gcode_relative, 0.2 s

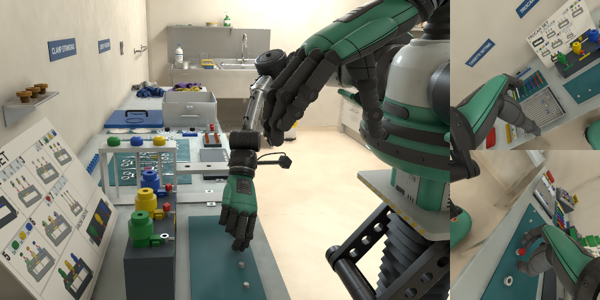R 361 -64 31, 21 0 -98, 1 100 0, 36, tips 15 21 124, 23 73 126, 6 72 125, -10 40 66, -21 39 60. L 324 276 377, 0 0 -100, -100 0 0, 96, tips 15 12 123, 21 -106 124, 4 -106 125, -13 -107 122, -28 -104 102. Base. Camera 476 653 483, -11 -94 -32, -99 11 2

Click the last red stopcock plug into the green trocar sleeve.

T1 G91 G1 X0.1 Y-0.4 Z-0.6 A0.0 B0.0 C0.0 S36.6
